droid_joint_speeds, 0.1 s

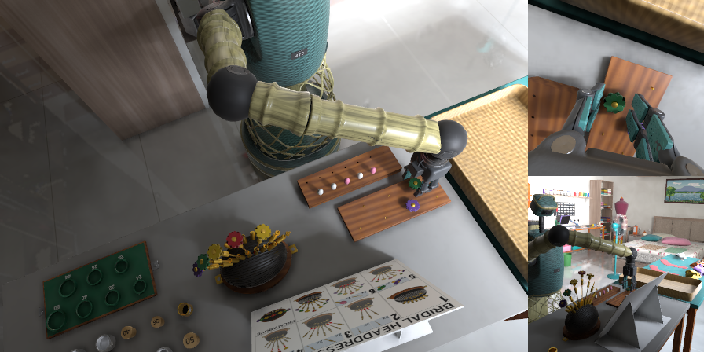R joints 117 10 62 86 -61 -72 -26, 768 120 50, 0 0 -100, 100 1 0, 48. Torso joints 430. Base. Camera 1040 -317 1001, -44 4 -90, 35 93 -13

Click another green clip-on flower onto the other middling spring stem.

[-0.02, -0.01, -0.01, 0.00, -0.02, 0.02, 0.01, 0.57, 0.002, 0.000, 0.000, 0.00]
